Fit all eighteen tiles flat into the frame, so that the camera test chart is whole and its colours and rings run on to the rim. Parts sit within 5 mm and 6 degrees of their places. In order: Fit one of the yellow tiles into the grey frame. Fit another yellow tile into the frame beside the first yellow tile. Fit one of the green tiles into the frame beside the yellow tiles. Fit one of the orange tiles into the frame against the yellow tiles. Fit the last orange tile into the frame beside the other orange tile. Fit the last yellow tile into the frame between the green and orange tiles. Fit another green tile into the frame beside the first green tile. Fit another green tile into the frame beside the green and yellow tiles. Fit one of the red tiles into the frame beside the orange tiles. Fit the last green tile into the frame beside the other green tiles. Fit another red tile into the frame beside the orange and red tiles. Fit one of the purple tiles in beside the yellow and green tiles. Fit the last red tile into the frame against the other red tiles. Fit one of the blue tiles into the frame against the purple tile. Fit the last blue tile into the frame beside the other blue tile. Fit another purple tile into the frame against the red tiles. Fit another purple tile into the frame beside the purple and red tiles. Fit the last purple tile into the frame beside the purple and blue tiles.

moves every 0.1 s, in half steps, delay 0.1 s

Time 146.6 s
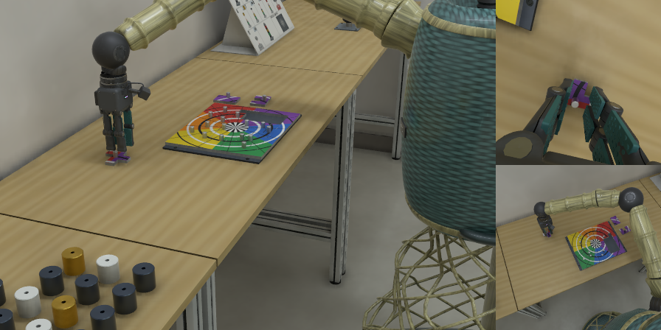C526 R421677653500600500469500405027e512581721

R499528503
R500526500
R502516499
hold
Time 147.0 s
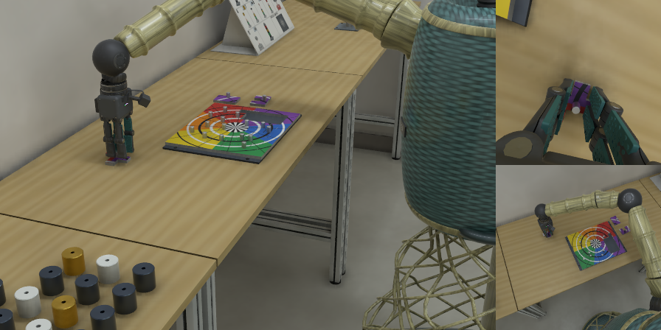C526 R421681653501600500469500405027e511584721

hold
R499500498501500502480
hold
hold
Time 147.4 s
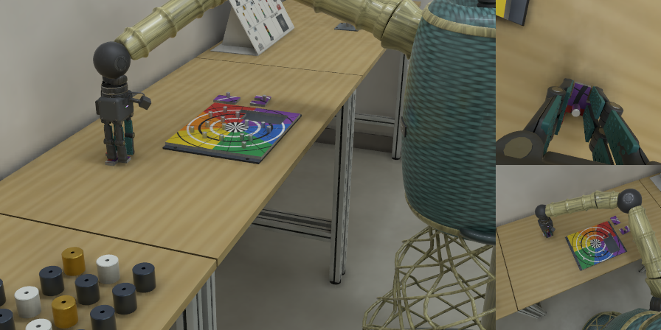C526 R421683653500600500469500405024e511584721

hold
hold
hold
R500464500
R503434501e515472507
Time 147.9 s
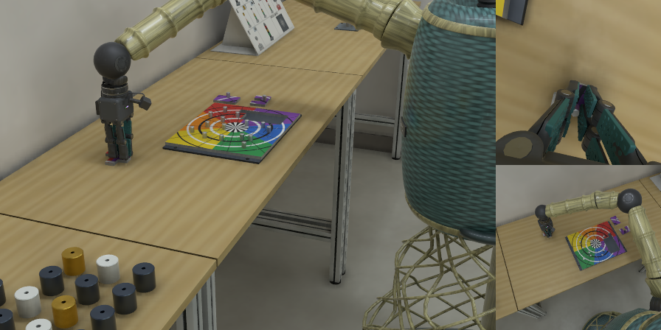C526 R421683653500600500469500405011e511584721

R516436509
R531464523
R550484542
R572496556499502498500
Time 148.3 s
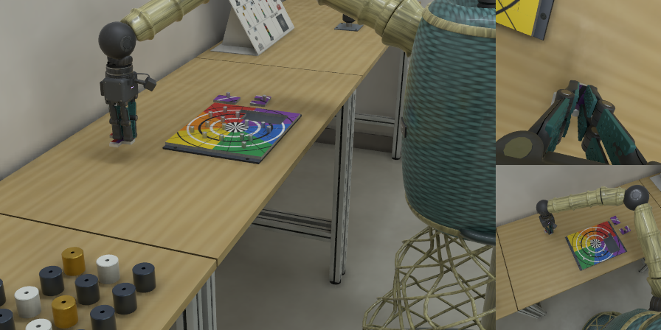C526 R425671657499600500469500405011e516578725

R585496564e560488581
R592498570499502498500e568492587
R592500572e574492585
R592498572501502497500e576496580
